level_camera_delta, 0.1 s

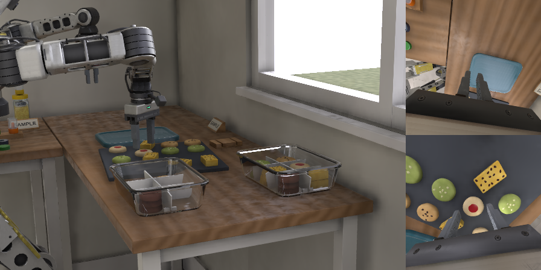R -187 436 1816, 0 100 0, -52 0 -85, 60. L -380 286 2107, 0 100 0, 93 0 36, 15. Base. Camera 1268, -1 22 97, 100 3 0

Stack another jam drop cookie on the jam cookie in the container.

R500516500500500500500 L500500500
